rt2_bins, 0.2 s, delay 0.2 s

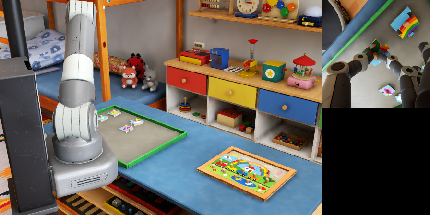R 195 572 72, 0 0 -100, 35 94 0, 6, tips 0 -18 175, 30 97 175, 0 12 177, -30 98 175. Base. Camera -130 -1078 845, 37 84 -39, 91 -40 -2

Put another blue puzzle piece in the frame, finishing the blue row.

0 132 124 132 128 128 128 255 128 128 128 128 128 128 128 128 128 128 128 128 128 128 128
